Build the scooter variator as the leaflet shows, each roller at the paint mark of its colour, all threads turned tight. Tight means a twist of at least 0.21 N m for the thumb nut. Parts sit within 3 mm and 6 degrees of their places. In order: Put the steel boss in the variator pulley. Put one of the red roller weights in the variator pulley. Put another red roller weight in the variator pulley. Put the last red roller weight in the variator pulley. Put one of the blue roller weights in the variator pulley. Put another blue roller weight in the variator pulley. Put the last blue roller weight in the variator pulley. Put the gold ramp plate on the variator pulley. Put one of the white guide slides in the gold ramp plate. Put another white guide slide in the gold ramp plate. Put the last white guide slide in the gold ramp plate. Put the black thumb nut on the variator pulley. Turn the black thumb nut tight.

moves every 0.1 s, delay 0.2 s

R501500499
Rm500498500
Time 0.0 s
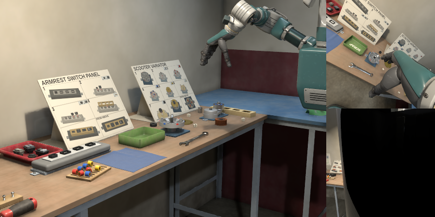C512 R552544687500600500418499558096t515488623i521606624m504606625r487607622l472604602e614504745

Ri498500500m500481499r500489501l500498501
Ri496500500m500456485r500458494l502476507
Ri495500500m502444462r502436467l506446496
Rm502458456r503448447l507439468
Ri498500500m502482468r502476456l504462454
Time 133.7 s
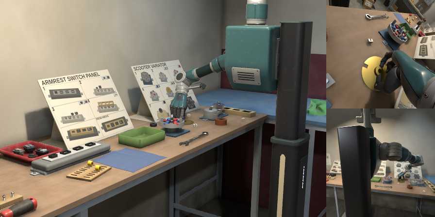C512 R521626779499600501475500403011t516527607i522564609m507543565r491541557l479540552e588545766

R500479498t503513493m500501499r500501499l500501499
R500472498t503515492r500502499
R500462498
R499456495500501500500e508479505
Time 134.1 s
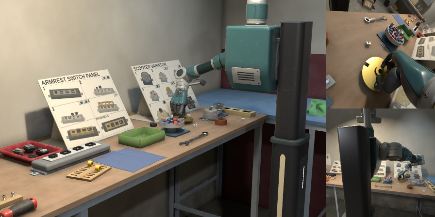C512 R521619779499600501475500403012t518527607i517564609m507545563r490542556l478542551e591541767

R496455485500503500500
R492463472500506500500
R490477460500508499500
R488489452500510499500
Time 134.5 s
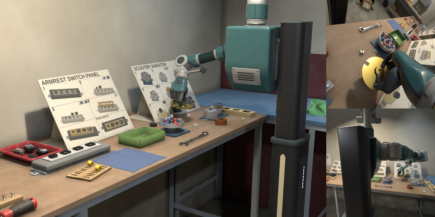C512 R520602775498600501472500404012t519527607i517564609m506545563r490543556l478542551e597533769

R486496449499510500500e506497500
R486498449499510500500e503496500
R486499448500511500500e499497500
R486500449500511500500e494499500
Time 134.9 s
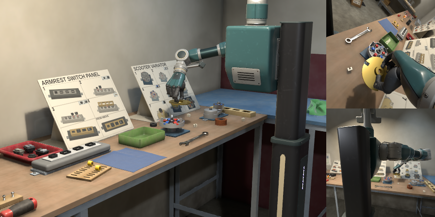C512 R515598756499600500459500409012t519527607i517564609m506545562r490543556l478542551e600530769

R487501452500510500500e492497500
R489504460500508500500e491498500
R493508473500506500500
R496511485
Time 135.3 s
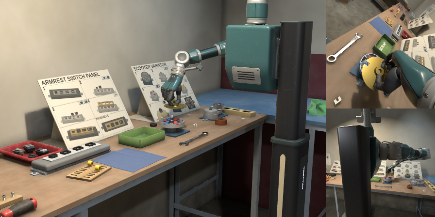C512 R509599736500600500446500416012t519527607i517564609m506545562r490543556l478542551e597529769

R500511494
R500508498t500514493i504483491
hold
R500500498
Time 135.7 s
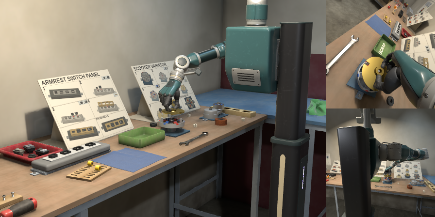C512 R508603730500600500443500418012t519527607i517564609m506545562r490543556l478542551e595531769

hold
hold
R498500499500506501500t506514493i493484489
R496501500499511501500
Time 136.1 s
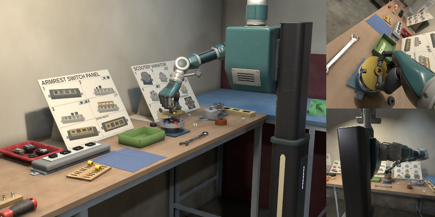C512 R508604730500600500443500418010t514528607i528562609m506545562r490543556l478542551e595531769

R496502501499512501500
R497502500499510500500t508512493i493483488
R499500499500506500500
hold
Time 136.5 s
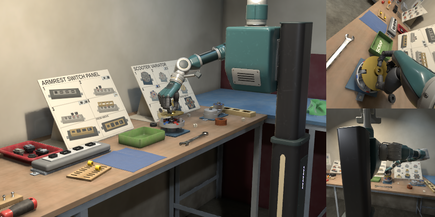C512 R506605731499600499433498426010t514529607i528563609m506545562r490543556l478542551e597531769

R500499499t503512493i503484492
hold
R500499499500499500500
R500499499498495498500t498513493i503485491
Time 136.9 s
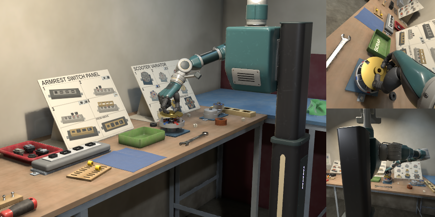C512 R506605731499600499430498428012t523528607i517564609m506545562r490543556l478542551e597531769

R500499499496491497500
R500499498495489497500
R499498498496490497500e488504498
R500499498498494498500t497513493
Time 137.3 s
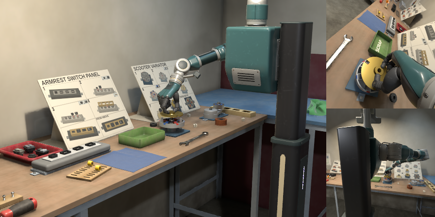C512 R506605731502600495436497423012t523528607i517564609m506545562r490543556l478542551e594533769

hold
hold
hold
R500499499500499499500
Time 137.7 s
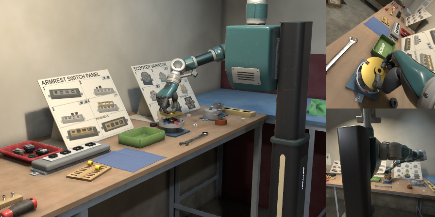C512 R506605731505600493442497418012t521528607i517564609m506545563r490543556l478542551e592534768

R500499498499495499500i503484490
R500500498498490499500
R501501498498489499500
R500501498498491499500
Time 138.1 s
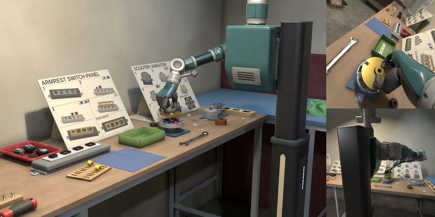C512 R506605730506599492446496416012t521528607i517564609m506545562r490543556l478542551e590535768

R501503498
R501505499500499499500
R501505499t498514493i504483490
R500504499
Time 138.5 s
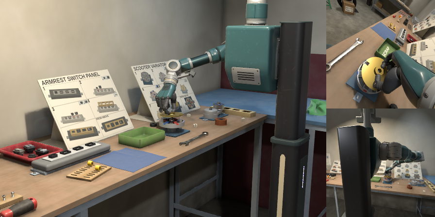C512 R506606730508599490455495411012t521527607i517564609m506545562r490543556l478542551e588537767

R500504498
R501506498
R501499498i495482488
hold
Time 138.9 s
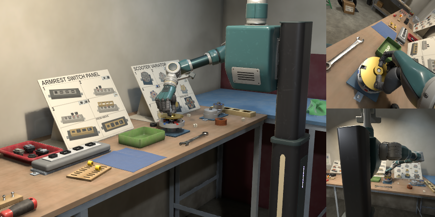C512 R506608731508599491455496411012t518528607i526564610m506545562r490543556l478542551e587537767

hold
Rt504513494
hold
hold
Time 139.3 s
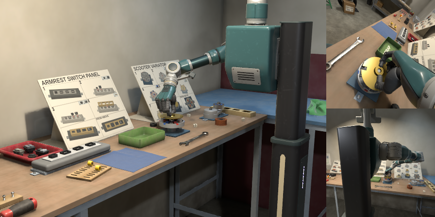C512 R506608730509599491455496411012t516528607i524564610m506545562r490543556l478542551e587537767

hold
R500501498499500500500t505513494
R500502498
R501504498
R501506498
R500499499t506513494i498481487
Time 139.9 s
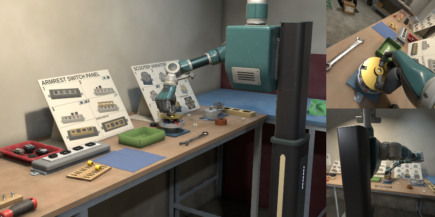C512 R506608730509599490455495411012t517528607i524565610m506545562r490543556l478542551e587537767

hold
hold
R501499498i504484491
R501498498
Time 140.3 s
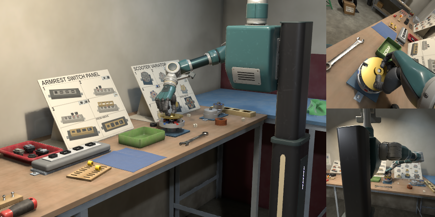C512 R506608730509599490455495411012t523527608i518563608m506545562r490543556l478542551e587538767

hold
R502499497500499500500t499515493i499482488
R503501497
R502502498
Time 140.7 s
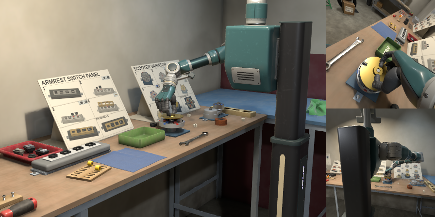C512 R506608731509599490455495411013t523526608i524564609m506545562r490543556l478542551e587538767

R501503499i503485491
R501505499
R501505499
R501504498500500501500
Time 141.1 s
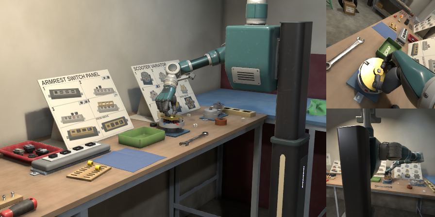C512 R506609730509599490456495411012t522527608i517563608m506545562r490543556l478542551e587539767

R501504498
R501503499
hold
Rt498515493
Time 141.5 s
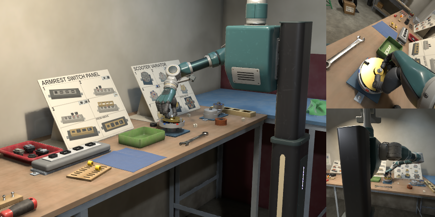C512 R506611730508599490456494411012t522527608i518563608m506545562r490543556l478542551e587540767

R501500498
hold
hold
hold
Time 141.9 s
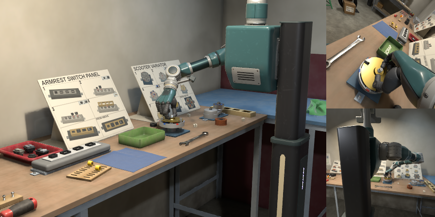C512 R506611730508599490456494411012t521527608i517563608m506545563r490543556l478542551e587540767

R500499498500498500500
R500498498500496500500
hold
hold
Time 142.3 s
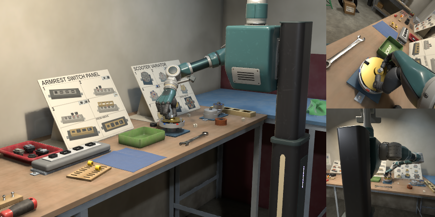C512 R507611730508599490457494410012t521527608i518563609m506545562r490543556l478542551e586540767

hold
hold
R501498498500501500500t498514492i503484490
hold
hold
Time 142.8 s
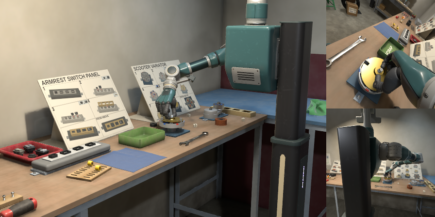C512 R507611730508599490458494409012t520527608i517563608m506545563r490543556l478542551e586540767

hold
R500499498t499507497i502491496
Rt501500500i500499500
Rt500499500i500501500
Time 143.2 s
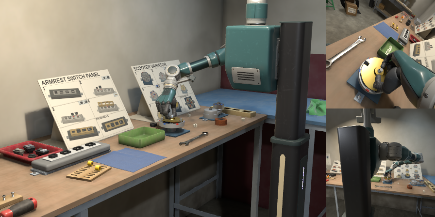C512 R507611730508599490458494410012t520527608i518563609m506545562r490543556l478542551e587540767

Rt500498500i500502500
Rt500497500i500503500
Rt499497500i499503500
Rt498496499i499505499m500499504r500498504l500499503
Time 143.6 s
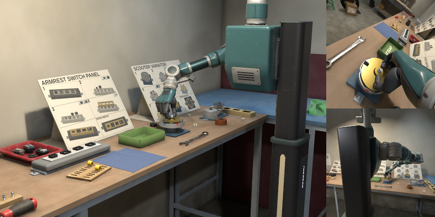C512 R507611730508599490458494409015t520525608i517565609m506545562r490543556l478542551e587540767

Rt498498499m500498507
Rt498500499m500499508r500498507l501498506
Rt498501499m500500507l500499503
R500495499t498502499m500500505l500500503
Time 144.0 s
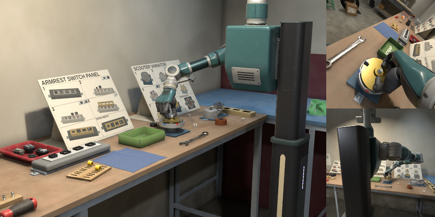C512 R507611730508599490458494409020t518522607i517570608m506543569r490541560l478541554e586540767

R500486499r500500502l500500502
R499477501502500502500t498501499r500500502
R498471503505500504500t500501500r500500502e508481504
R497472505507500505500r500500502l501500501
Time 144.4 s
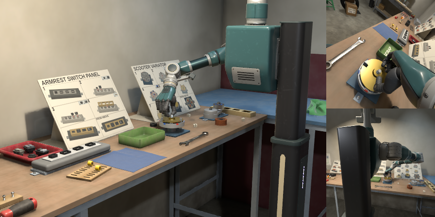C512 R506606730507599491458495409018t516523606i517570608m506543574r490541564l478540558e588538767

R497479504507500505500
R498488503505500504500
Rl500499501
hold
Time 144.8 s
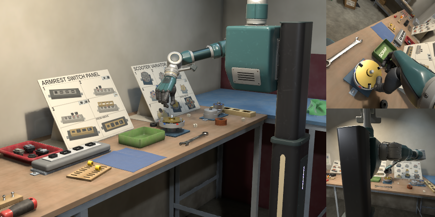C512 R505597733500600500458500409018t516524606i517570608m506543574r490541566l479540559e590531768

hold
Rt501499501i500501502
Rt501494508i498508510
Rt503482516i498521516
Rt499471516i499528514
Rt500472509i501522506
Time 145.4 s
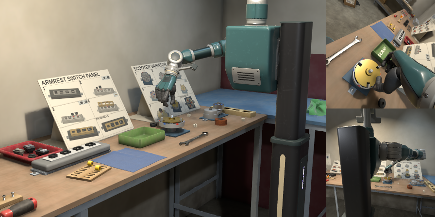C512 R505597733500600500458500409024t517520611i515576615m506543574r490541566l478539559e591531768

Rt498481501i501510500
Rt498492498i501505498
Ri500506498
hold
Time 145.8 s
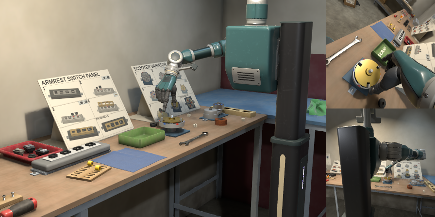C512 R505597733500600500458500409066t517490624i515599626m506543574r490541566l478539559e591531768

Rt499503501i499500500
R501501497t499512502i499493501
R503503495500500501500t500517502i500488501
R505505494t500514500i500489500
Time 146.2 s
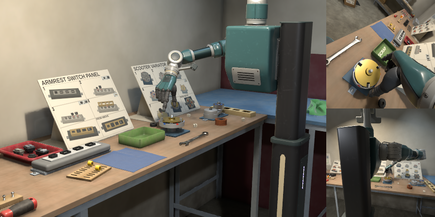C512 R505597733500600500458500409068t515490623i515602625m506543574r490541566l478539559e591531768

R506505493501501501500t500510499i500491499
R505506494t500499500i500500499
R504506494t500510500i500489500m500500499r500500499l500500499
R503507496t500503500i500496500m500500501r500499500l501500500
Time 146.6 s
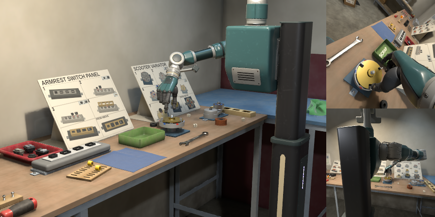C512 R507599731499600500457500410043t515507624i515588625m506543574r490541566l478539559e593532769

R502506497t500508499i500491500m499500500r500500499
R501506498t500499500i500501500m500500501r500500501
R501506498
R501507498
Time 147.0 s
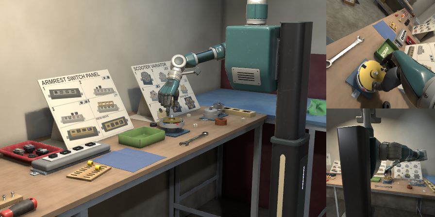C512 R508602730499600500457500410034t515513624i515581625m506543574r490540566l479539559e593534769

R501507498
R500506498
R500505498
R500504499
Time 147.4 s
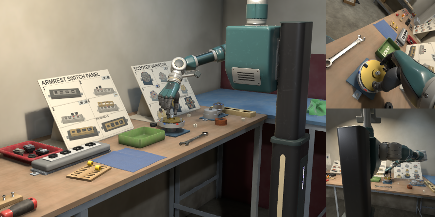C512 R508605730499600500457500410037t515511625i515583625m506543574r490540567l479539559e593535768

hold
hold
hold
hold
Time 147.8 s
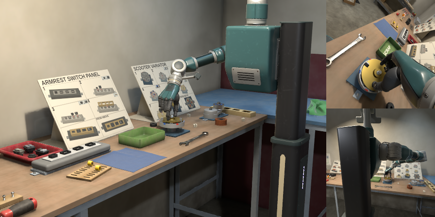C512 R508607730499600500457500410037t515511625i515583625m506543574r490540567l479539559e592536768

R500500498
hold
R500501498
R501501499
R501501499
R500501499
R500501498500502501500
R500501498500504501500
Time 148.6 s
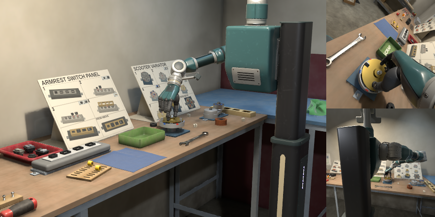C512 R508607730499600500457500410037t515511625i515583625m506543574r490540567l479539559e592536768

R501501499501505500500
R500501499501504499500
R500501499500503500500
R500501499500501500500
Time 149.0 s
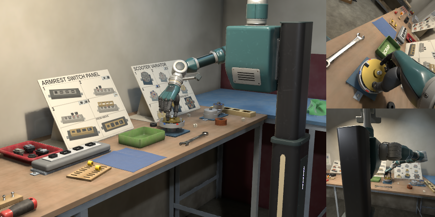C512 R508607730498600501453500412038t515510625i515583625m506543574r490540567l479539559e594536768

R501501499
hold
hold
R501501499500498500500i500501500
R501501499500495500500
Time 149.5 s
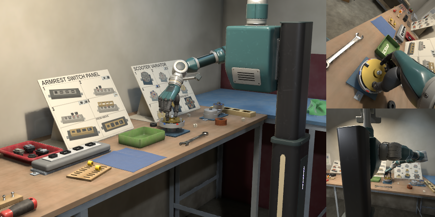C512 R508607730498600501451500413038t515510625i515583625m506543574r490540567l479539559e594536768

R501500499500494500500t499500499
R500500498500495500500
hold
hold
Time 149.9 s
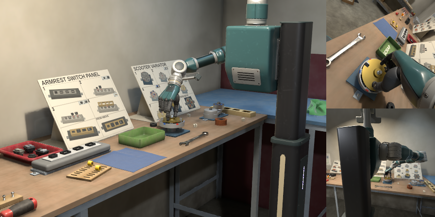C512 R508607730498600500457499410038t515511624i515584625m506543574r490540567l479539559e593537768

Rt500500501
Ri500499500
hold
R501501499501502500500
R501501499501505500500t501500500
R501501499500506500500
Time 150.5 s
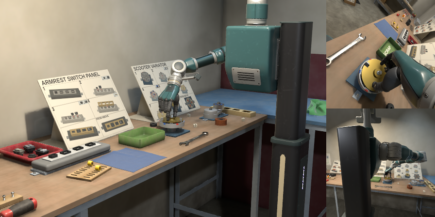C512 R508607730498600500458499409038t514510625i515584625m506543574r490540567l479539559e593536768

R500501499500505500500
hold
hold
hold
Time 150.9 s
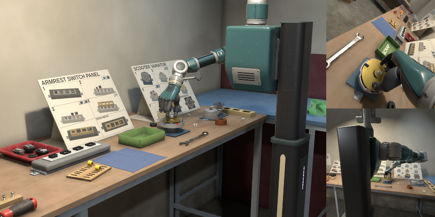C512 R508607730498600500452499412038t515510625i515583625m506543574r490540567l479539559e594536768

R500500499500498500500
R501500499500496500500
R500501499500494500500
R500501499500493500500
hold
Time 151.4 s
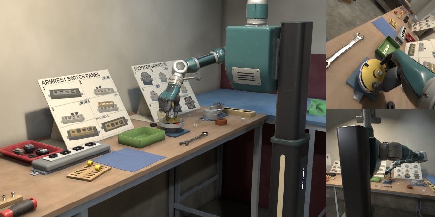C512 R508607730498600500454499411038t515510625i515583625m506543574r490540567l479539559e594536768

hold
hold
R501492499t499500499
R500482499
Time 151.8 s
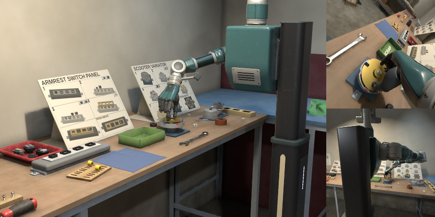C512 R508607730498600500460499409038t516510625i515583625m506543574r490540567l479539559e592537768

R498473502500499499500t499500500
R496470504e497486501
R495475506500500498500
R495483505
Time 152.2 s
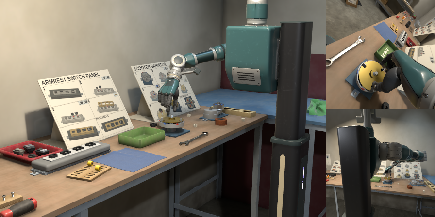C512 R507598731499600500460500408038t515510624i515583625m506543574r490540567l479539559e592533769

R497492503
hold
hold
hold
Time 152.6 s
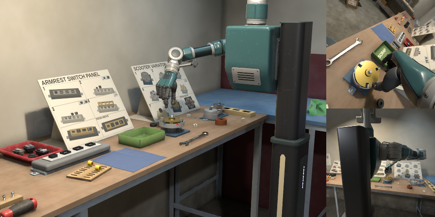C512 R506594733500600500460500408038t515510624i515583625m506543574r490540567l479539559e591531769

R501502497
R502505495
R503508495
R503508495
R503507495501500501500
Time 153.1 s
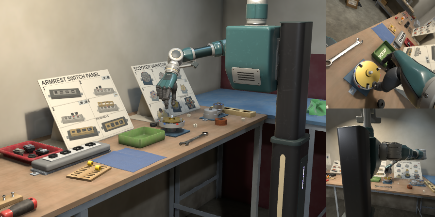C512 R506595732500600500460500408038t515510624i515583625m506543574r490540567l479539559e592532769

R503507495
R503507496
R502507496
R502507496
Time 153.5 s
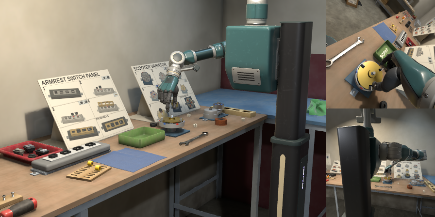C512 R507599731499600501460501408038t515510624i515583625m506543574r490540567l479539559e592533769

R502507497
R501506498500501501500
R500506498
R500506498
